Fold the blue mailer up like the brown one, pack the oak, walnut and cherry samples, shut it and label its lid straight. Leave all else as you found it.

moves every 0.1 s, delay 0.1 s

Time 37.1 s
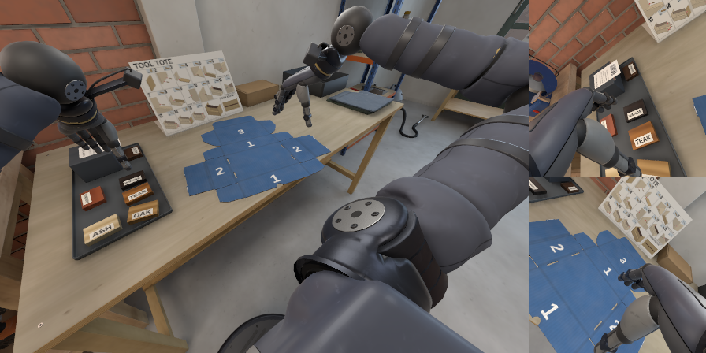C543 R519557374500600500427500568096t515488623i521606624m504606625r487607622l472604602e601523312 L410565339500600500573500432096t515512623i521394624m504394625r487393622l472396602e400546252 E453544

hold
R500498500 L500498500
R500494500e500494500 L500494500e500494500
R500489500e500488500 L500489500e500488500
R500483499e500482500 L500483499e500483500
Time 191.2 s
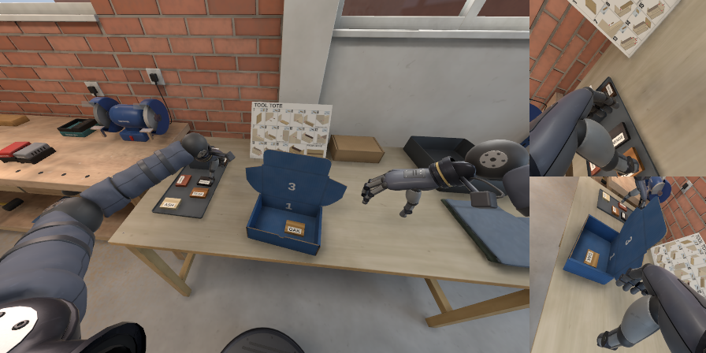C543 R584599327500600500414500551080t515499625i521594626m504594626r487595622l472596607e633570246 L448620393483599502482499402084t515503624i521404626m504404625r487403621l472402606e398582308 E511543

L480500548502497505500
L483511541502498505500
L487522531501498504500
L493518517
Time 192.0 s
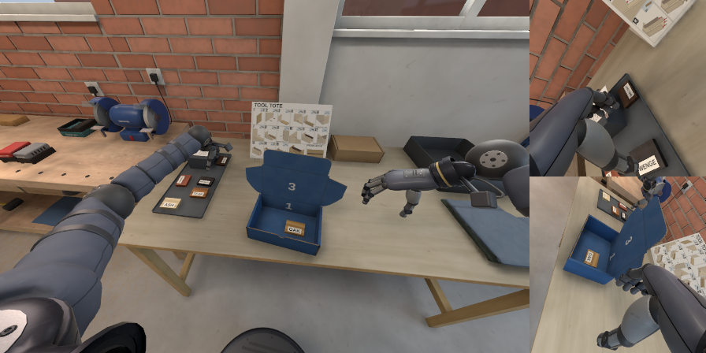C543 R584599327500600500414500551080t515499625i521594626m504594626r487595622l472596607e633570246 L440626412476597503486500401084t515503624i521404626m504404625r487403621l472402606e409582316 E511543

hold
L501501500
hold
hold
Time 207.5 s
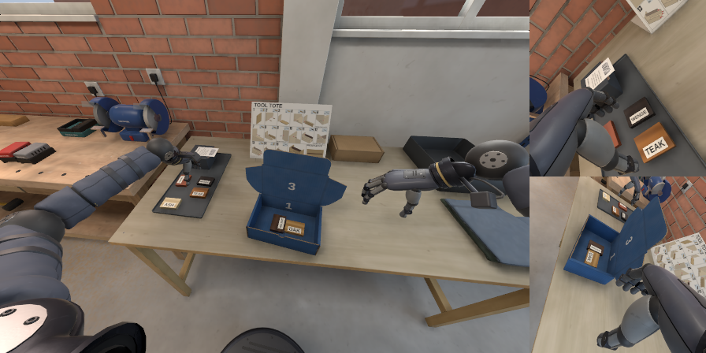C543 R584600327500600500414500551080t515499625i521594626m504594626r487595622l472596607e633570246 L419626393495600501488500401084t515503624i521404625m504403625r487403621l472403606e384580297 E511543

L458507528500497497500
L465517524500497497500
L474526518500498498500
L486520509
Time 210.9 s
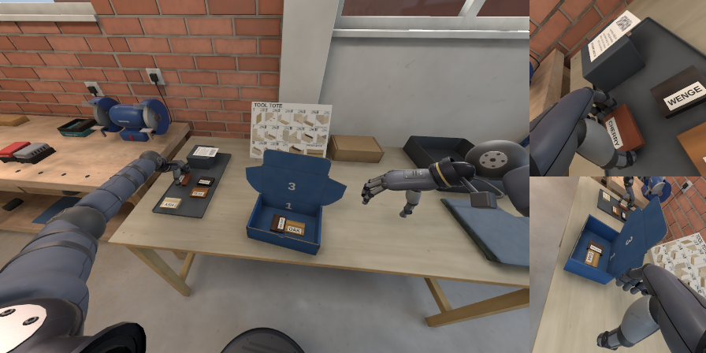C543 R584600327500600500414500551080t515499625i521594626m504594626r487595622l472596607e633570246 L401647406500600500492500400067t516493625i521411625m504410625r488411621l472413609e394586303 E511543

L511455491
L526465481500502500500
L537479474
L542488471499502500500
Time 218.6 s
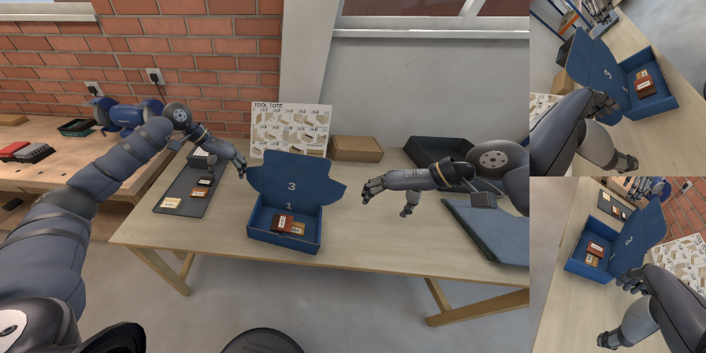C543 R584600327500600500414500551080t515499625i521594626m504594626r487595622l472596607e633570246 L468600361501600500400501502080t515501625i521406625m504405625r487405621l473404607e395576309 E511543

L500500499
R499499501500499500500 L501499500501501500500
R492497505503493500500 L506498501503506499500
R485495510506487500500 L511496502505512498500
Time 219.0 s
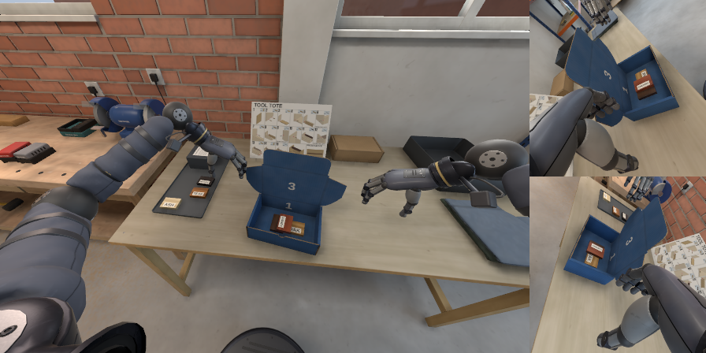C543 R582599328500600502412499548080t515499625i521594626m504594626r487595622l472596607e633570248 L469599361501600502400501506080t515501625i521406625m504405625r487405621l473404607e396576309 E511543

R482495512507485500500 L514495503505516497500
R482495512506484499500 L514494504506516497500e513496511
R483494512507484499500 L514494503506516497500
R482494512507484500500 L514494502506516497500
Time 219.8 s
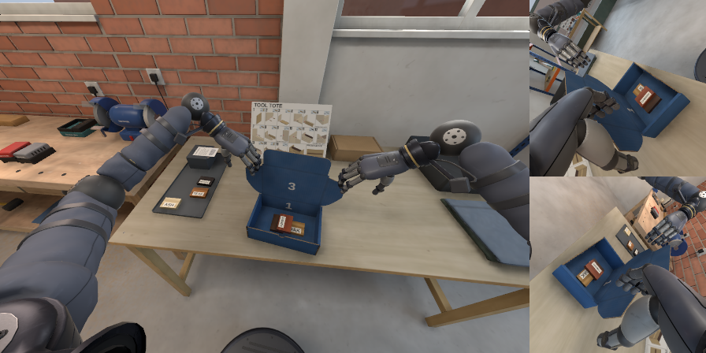C543 R567594340495598521400495501080t515499625i521594626m504594626r487595622l472596607e624574265 L482594364514598516414504551080t515501625i521406625m504405625r487405621l473404607e408575317 E511543

R483495512507484499500 L514494503506515496500
R482494512507484500500 L514494503506516496500
R482494512507485500500 L513495503506516497500
R483497513506485499500 L514497504506516497500
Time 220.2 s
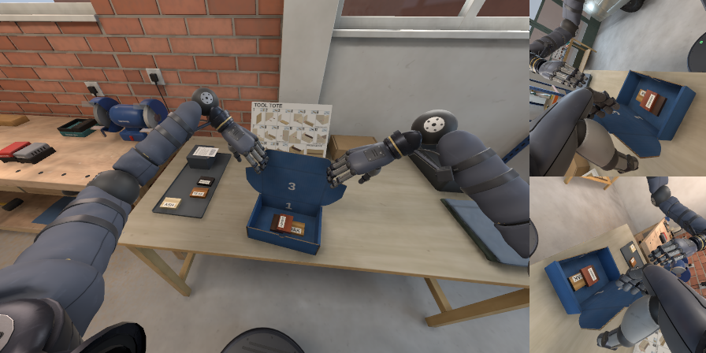C543 R559592345490595529403497477080t515499625i521594626m504594626r487595622l472596607e618574274 L488592366524595520429503570080t515501625i521406625m504405625r487405621l473404607e415575321 E511543

R484505514506485499500 L515505505506515497500
R485515514506487500500 L514515505505513498500
R490531510503492500500e491511505 L510530504503508499500
R496540505501499500500e497514498 L505539502501501500500
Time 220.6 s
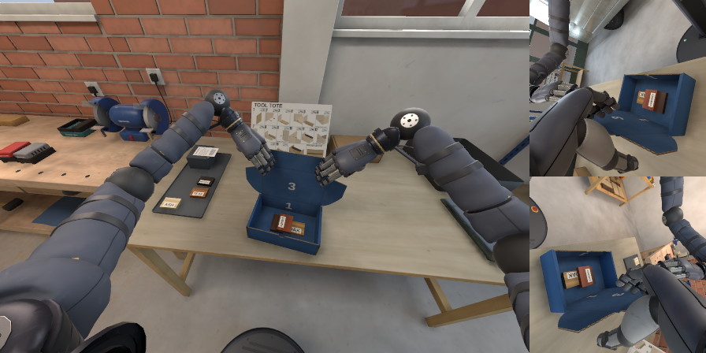C543 R553598351485593534408500460080t515499625i521594626m504594626r487595622l472596607e612576280 L494598368531593521443500582080t515501625i521406625m504405625r487405621l473404607e422576323 E511543

R497527501501508500500 L503528499500492500500
R496509498501515500500t500502500i500499500m500499500r500498500l500499501 L503509496500486500500t500498500i500501500m500502500r500501500l500501500
R495500495500517500500t500505501 L502500493500483500500t500496500i500502500
R495499494500517500500t500513501i500495501m501496500r500495500l500496502 L501499492500482499500t500488501i500506501m500504501r500506500l500505502e480504491
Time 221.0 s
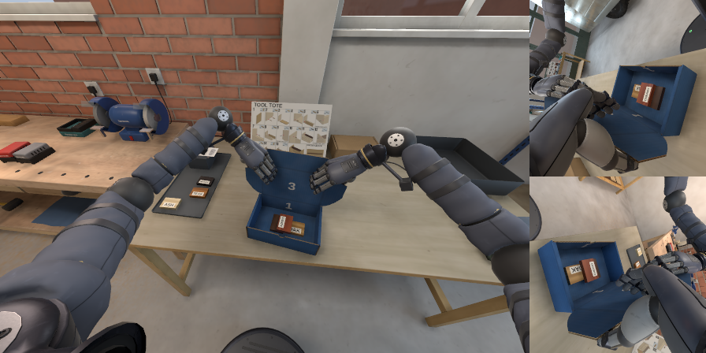C543 R552605351491593536403500476079t515500625i521593626m504593626r487594622l473595607e614580276 L495605367526593526430500572078t515500625i521407625m504407625r488406621l473406607e417582320 E511543

R495499494500517501500t501526500i500489501m501493500 L501499492500483499500t501477500i500512501m500506500l500504502
R495500493500516501500t503539495i500481500m500490499 L501500491500484500500t502466497i500517500m500509499
R494500493500515500500t503536494i500483499m500492499 L502500491500485500500t503465495i500516499m500508499
R493500494500515500500t503532490i500481496m500485498r500496500l499496501 L503500491500485500500t503472494i500517497m500513499r500502500l499504501
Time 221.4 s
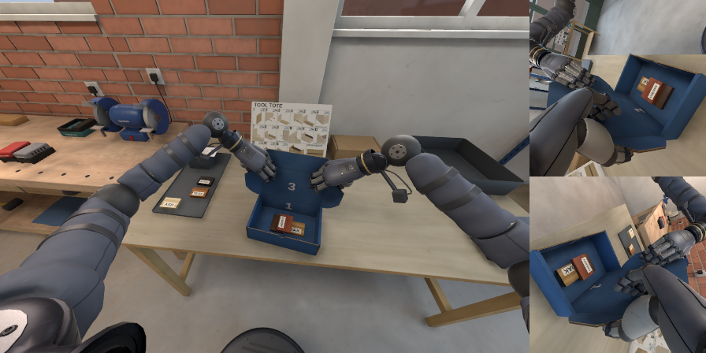C543 R550605348500593538400500500039t516526624i521576626m504584625r487590622l474592608e618580271 L495605364520593532415500553042t515477624i521424626m504415624r488411621l474408608e410583316 E511543

R492500495500514500500t502524491i500483495m500482498r500488500l499488501 L504500492500487500500t502478493i500515497m500516499r500510500l499511501
R492500496500512500500t501514495i500489497r500485500l500486501 L505500493500488500500t501488496i500509498r500514500l500512501
R492499498500511500500t500500499i500501500m500496500r500490500l499491500 L506500494500489499500t500500499i500499500m500504500r500510500l499508501
R492499498500511500500t499486504i500508502m500503501r500495500l498497500 L506500494500489499500t500510502i500492502m500498501r500505500l498507500
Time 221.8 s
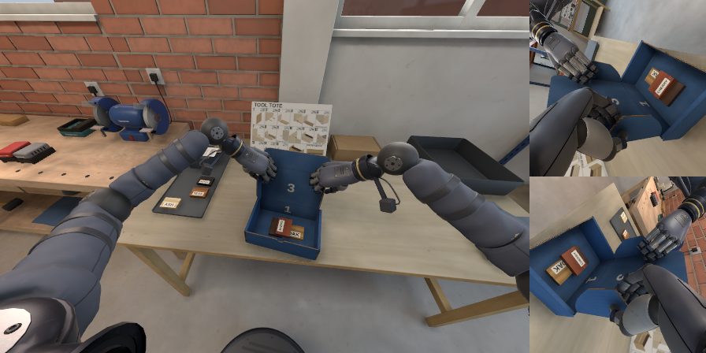C543 R548605347507593537402500518008t516541619i521561622m504567623r487576622l475579609e618581270 L497605361514593535407500537016t516465621i521436623m504430624r488423622l475418609e407584314 E511543

R491500498500510500500t499474505i500517503m500512502r500504500l497503500 L506500494499490500500t499520503i500485502m500491502r500497500l497500500
R491500499500509500500t500482504i500509502m500505502r500499500l498498500 L506500495499491501500t500514502i500491501m500496501r500501500l497502500
R491500501500507500500t500484502i500507501m500505501r500501500l498500500 L508500496500493500500t501512501i500494500m500496500r500499500
R491500502500505500500t501495500i500499500m500499500r500497500l499496500 L509500497500494500500t502502501i500501500m500502500r500503500l498504500
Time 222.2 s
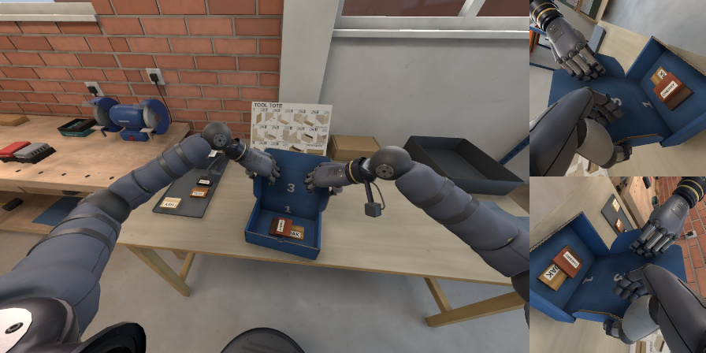C543 R544605346512593536405500531045t514516625i521575625m504576625r487576622l473578609e617581272 L499605359509593537403500524046t513485624i521424625m504424625r488423622l474421609e407584314 E511543

R490500501500504501500t502499500i500499500m500499500 L509500496500495500500t502493500m500501500r500506500l498506500
R491501501500504500500t502504500i500499500m500499500r500496500l499497500e496498506 L508500496500496500500t503482498i500506499m500503499l499505500
R494501501500503500500t502515499i500496500m500498500r500495500l499496500 L506500497t503472495i500510499m500505499
Rt503525496i500491499m500496499l499497500 L503500499500499500500t504470493i500512498m500506499
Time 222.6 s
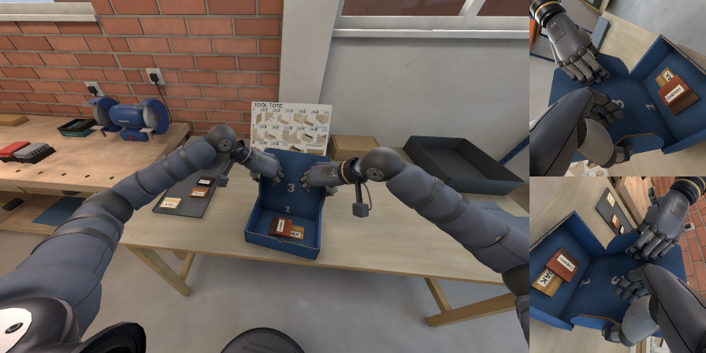C543 R541605347514593535407500536046t513513625i521574625m504575625r487573622l474574609e616581274 L502605358507593537402500518034t514477624i521429624m504427624r488429622l473427609e409585314 E511543

Rt503531493i500488497m500494498 Lt502483496i500505499m500503500
Rt503519496i500494499m500497499 Lt500514502i500492501m500497501r500496500l499496500
R500499500t501508499i500497500m500495500r500495500l499495500 Lt499523504
Rt499482503i500511502m500505501r500504500l500504500 Lt499524504
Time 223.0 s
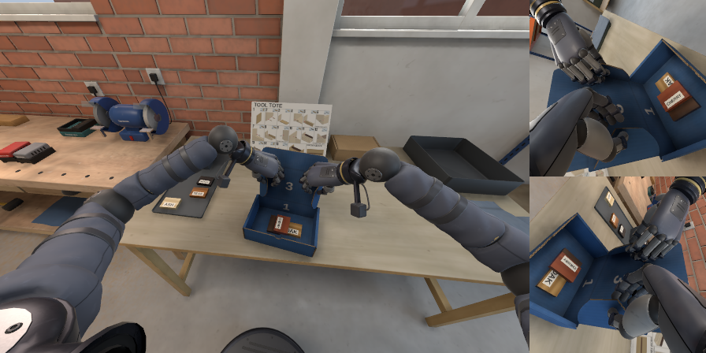C543 R541605347513593535407500536016t516536621i521564624m504570624r487570622l472572609e615581274 L502605358507593537402500518033t516476624i521428625m504427625r488426622l472424609e409585314 E511543

Rt499478504 Lt499515501l500499500
Rt499478503
Rt499487501 Lt499502500
Lt500497500
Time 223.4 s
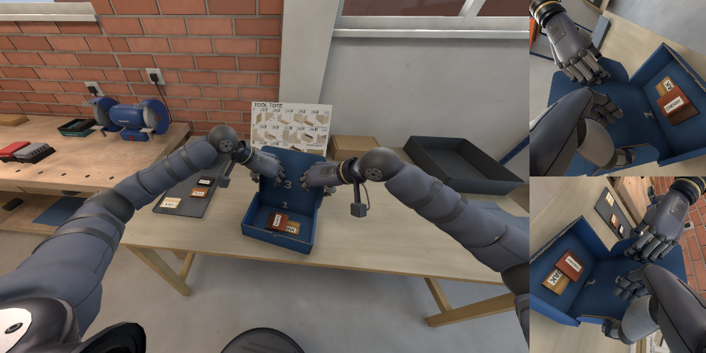C543 R541605347513593535407500536048t514512625i521574625m504575625r487574622l473576609e616581274 L502605358507593537402500518051t515492625i521426625m504426625r488425622l472423609e409585314 E511543

Rt500499499 Lt500494500
Rt501496499i500506500m500506500r500507500l500507500 Lt500502499i500491500m500491500r500491500l500491500
R501500499t501492499i500511500m500511500r500511500l500511500 L499500499t500505499i500489500m500489500r500489500l500490500
R503500498l500510500 L498500499m500490500
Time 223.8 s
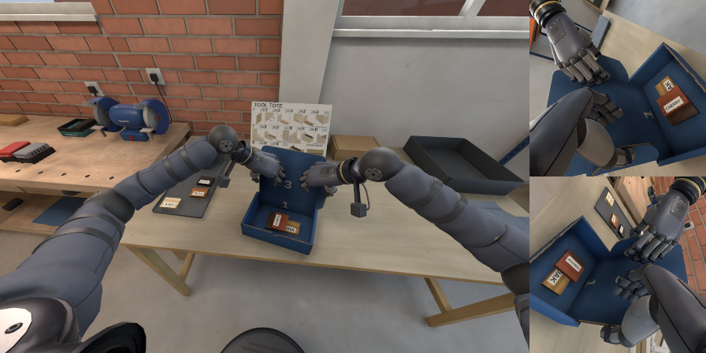C543 R541605346514593535407500536059t515506624i521579625m504580625r487580622l473583610e616581274 L502605357507593537402500518059t515493624i521419625m504419625r488418622l472416609e409585314 E511543

R503500497 L497500499l500496500
R503499497t500503500 L496499499
R503499497t500506500 L496499499t500499500
R503500498 L496500500t500497500
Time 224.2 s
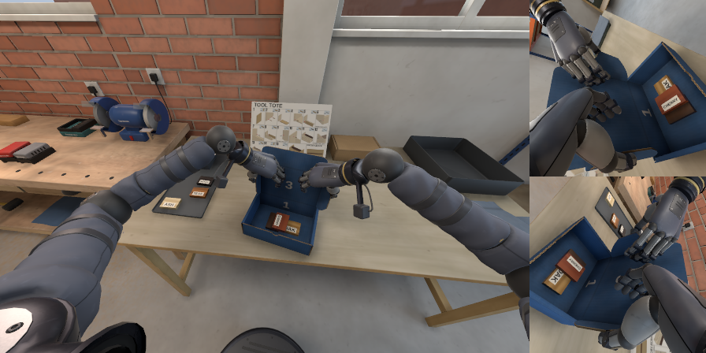C543 R542605345514593535407500536067t515504624i521585625m504586625r487585622l473588609e617581272 L500605357507593537402500518066t515496624i521415625m504415625r488414622l472412609e407585314 E511543

R503500498t500504500 L497500500
R503499497t500503500 L496499499t500496500
R507496493 L490495497t500496500
R511491488 L484491495t500496501
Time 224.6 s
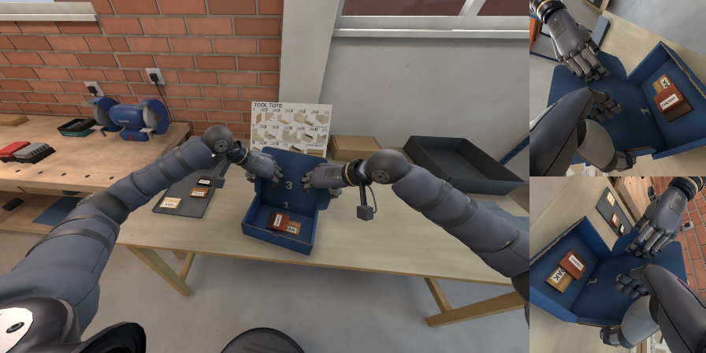C543 R544604344513593535407500536063t515508624i521585625m504586625r487585622l473588609e618580270 L498604357507593537402500518063t515493624i521415625m504415625r488414622l472412609e405584312 E511543

R511484485 L484484493
R507478485 L488478492t500499500
R503476488 L491475491
R500477490i500499500m500499500l500499500 L491477490499500500500t500501500
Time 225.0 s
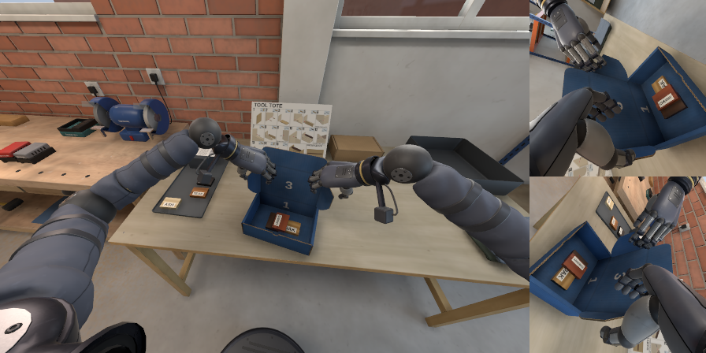C543 R547596338513592536407500536062t515509624i521585625m504586625r487585622l473588609e622576267 L492596354507593537402500518061t515491624i521415625m504415625r488414622l472412609e400580311 E511543

R496483495502503505500 L479486488495501499500
R493491500506507511500 L465498485491503498500
R491496502509509514500 L457508483489503497500
R490496503509509515500 L459514483488503497500i500501500r500501500l500501500
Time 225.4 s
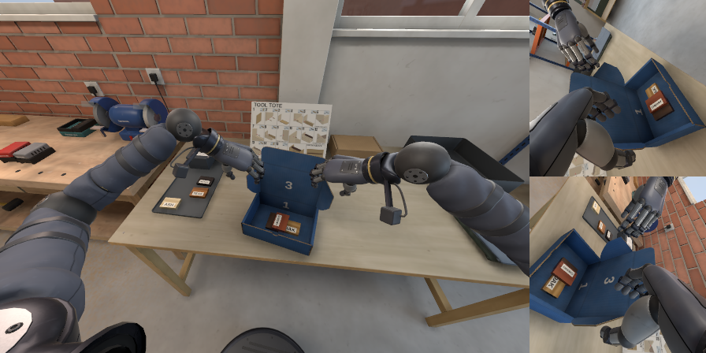C543 R544591337505591542411485543061t515509624i521584625m504585625r487585622l473587609e624578264 L480594347510596527402505521062t515492625i521415625m504415625r488414622l472412609e390578304 E511543

R490497503509508515500 L472526485487504497500t500499500m500501500
R491498504509508514500 L487537488488504498500
R491498504509509514500 L500545491490503498500
R491497504509509515500 L506545494492502499500
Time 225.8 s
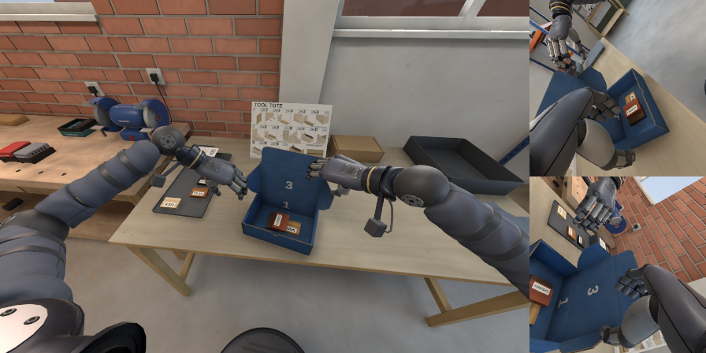C543 R540590339492584554423460550061t515509624i521584625m504585625r487585622l473587609e623586258 L472608341515598510404512524060t515491625i521416625m504415625r488415622l472413609e385582296 E511543

R490497503509509515500 L506530496495501499500
R490498503509509514500
R490498503510509514500
R490498503510508514500
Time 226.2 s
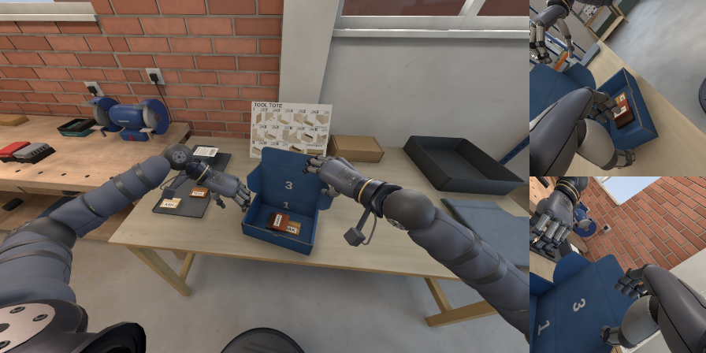C543 R535588341483573566441438552061t515509624i521584625m504585625r487585622l473587609e618599254 L474616340516599505404515525060t515491625i521416625m504415625r488415622l472413609e386586295 E511543

R490498503509508514500
R489498504509509514500
R489498504509509514500
R489498504510509514500
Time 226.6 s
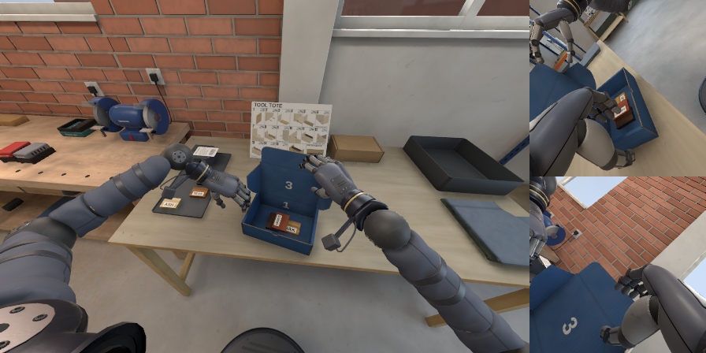C543 R530586343477559577463421549061t515509624i521584625m504585625r487585622l473587609e603617248 L474616340516599505404514525060t515491625i521416625m504415625r488415622l472413609e386585295 E511543

R490498504510509514500
R490498503509509514500
R489498504509509514500
R489498504509509514500
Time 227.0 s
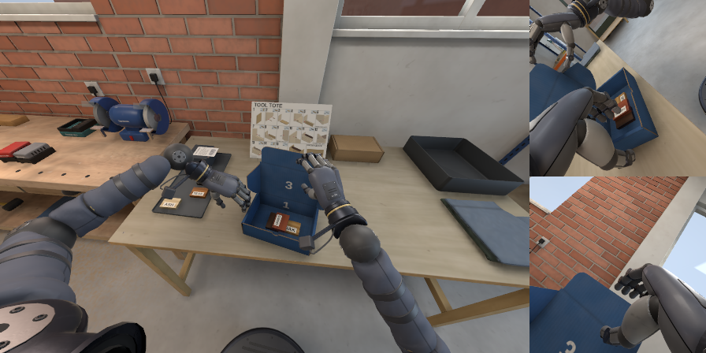C543 R526585346477543588487410540061t515509624i521584625m504585625r487585622l473587609e578632239 L474616340516599505404514525060t515491625i521416625m504415625r488415622l472413609e386585295 E511543

R489499504509509514500
R489499503509509514500e423508475
R493499502506506509500
hold
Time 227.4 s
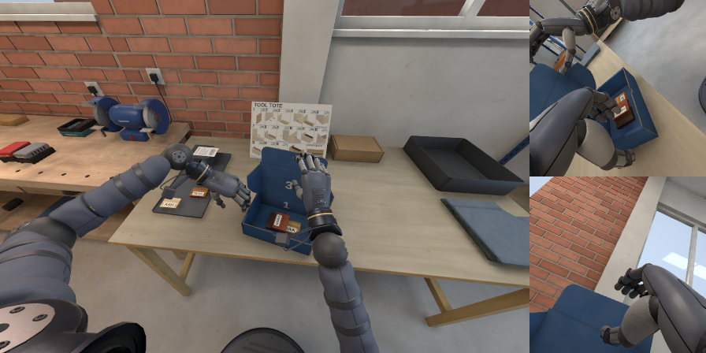C543 R522584347481528594508405530061t515509624i521584625m504585625r487585622l473587609e550636230 L474616340516599505404514525060t515491625i521416625m504415625r488415622l472413609e386585295 E511543

R501500501
hold
hold
hold
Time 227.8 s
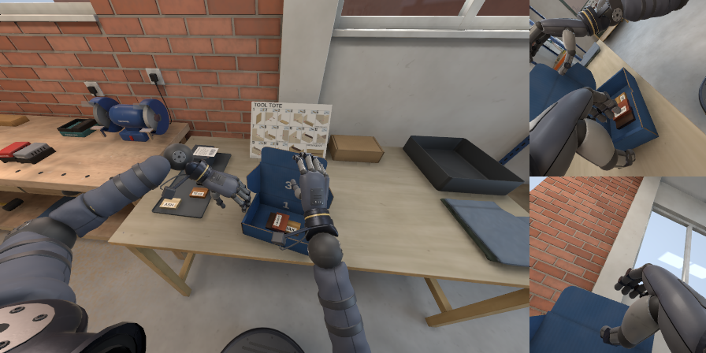C543 R522584347481528594508405530061t515509624i521584625m504585625r487585622l473587609e549636230 L474616340516599505404514525060t515491625i521416625m504415625r488415622l472413609e386585295 E511543

hold
R499499499 L500500500
L500500500
hold
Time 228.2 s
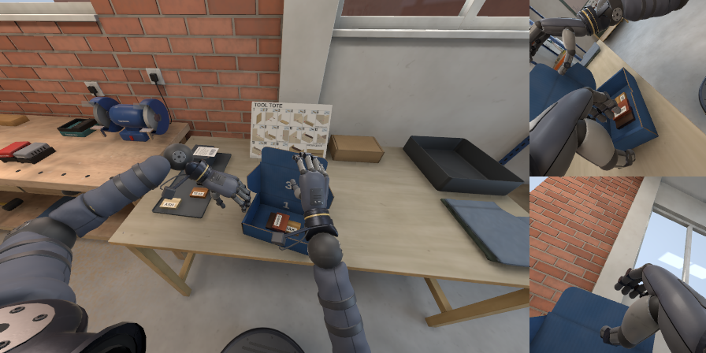C543 R521583347481528594508405530061t515509624i521584625m504585625r487585622l473587609e549636230 L474616340516599505404514525060t515491625i521416625m504415625r488415622l472413609e386585295 E511543

R500500500
hold
Re503500501
Re512501504
Re521500507
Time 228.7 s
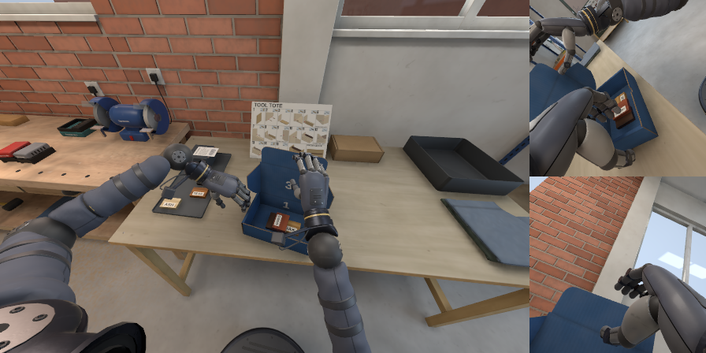C543 R521583347481528594508405530061t515509624i521584625m504585625r487585622l473587609e551636231 L474616340516599505404514525060t515491625i521416625m504415625r488415622l472413609e386585295 E511543

Re527499510
Re531498512
Re534496515
Re537493517
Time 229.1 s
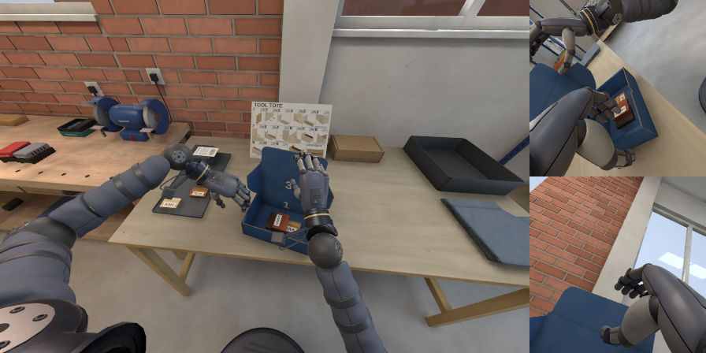C543 R521583347481528594508405530061t515509624i521584625m504585625r487585622l473587609e564635236 L474616340516599505404514525060t515491625i521416625m504415625r488415622l472413609e386585295 E511543

R500500504e536490521 L500503502500501500500
R502500515500502500500e526489527 L499515508500503500500
R503501526500503500500e512490529 L499526513499504500500e509507505
R503501531500503500500e507489529 L499531516499504500500
